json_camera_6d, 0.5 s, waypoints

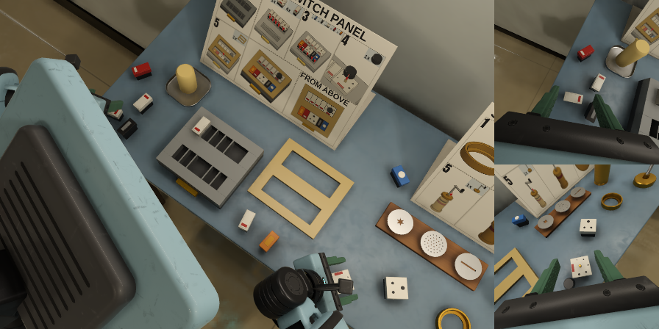R 198 234 967, 68 6 73, 26 91 -32, 65. L -333 -152 1107, 23 -19 95, 91 38 -15, 65. Base. Camera 1082, -1 -34 -94
{"right": {"position": [0.198, 0.234, 0.967], "rotation": [0.684, -0.411, -0.603, 0.260, 0.909, -0.324], "gripper": 0.065}, "left": {"position": [-0.333, -0.152, 1.107], "rotation": [0.338, -0.905, -0.260, 0.912, 0.383, -0.149], "gripper": 0.065}, "base": [0.000, 0.000, 0.000]}

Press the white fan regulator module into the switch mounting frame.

{"right": {"position": [0.201, 0.247, 1.003], "rotation": [0.684, -0.411, -0.603, 0.260, 0.909, -0.324], "gripper": 0.065}, "left": {"position": [-0.333, -0.152, 1.107], "rotation": [0.336, -0.906, -0.258, 0.912, 0.382, -0.150], "gripper": 0.065}, "base": [0.000, 0.000, -0.001]}
